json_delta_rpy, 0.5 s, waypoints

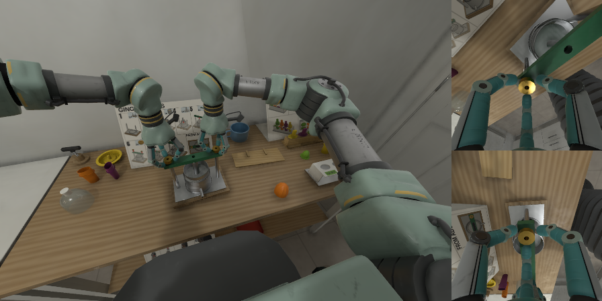R 520 -103 209, 0 0 -100, -86 51 0, 38, tips 0 -27 147, 23 14 146, -23 13 146. L 512 73 209, -1 0 -100, -18 -98 0, 37, tips 0 27 146, 23 -13 146, -23 -13 146. Base. Head -16 43. Camera 107 -23 592, 70 -20 -69, -27 -96 0

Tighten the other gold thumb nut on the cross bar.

{"right": {"position": {"x": 0.1, "y": 0.6, "z": 0.4}, "rotation": {"roll": 0.3, "pitch": -0.4, "yaw": 69.2}, "thumb": {"thumb_x": 0.0, "thumb_y": -0.2, "thumb_z": 0.3}, "index": {"index_x": 0.4, "index_y": -0.3, "index_z": 0.8}, "middle": {"middle_x": 0.7, "middle_y": 0.0, "middle_z": 0.3}}, "left": {"position": {"x": 0.1, "y": 0.3, "z": -0.3}, "rotation": {"roll": 0.4, "pitch": -0.4, "yaw": 67.4}, "grip": 0.27, "thumb": {"thumb_x": 0.0, "thumb_y": 1.1, "thumb_z": 0.0}, "index": {"index_x": 0.0, "index_y": -1.0, "index_z": 1.0}, "middle": {"middle_x": -1.0, "middle_y": -1.0, "middle_z": 1.0}}, "base": {"forward": 0.0, "left": -0.1, "turn_left": 0.0}, "head": {"pan": -0.1, "tilt": 0.0}}
